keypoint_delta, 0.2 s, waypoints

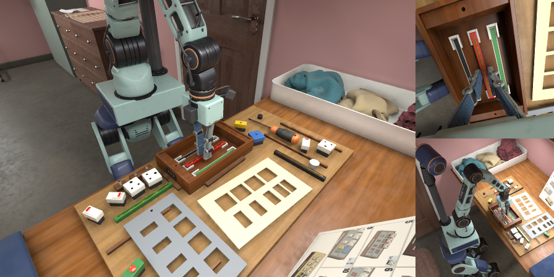R -17 445 516, 0 100 0, 68 0 -73, 16. Base. Camera 1278, -1 61 79, 100 1 0

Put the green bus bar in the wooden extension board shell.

R499485500 B500500500
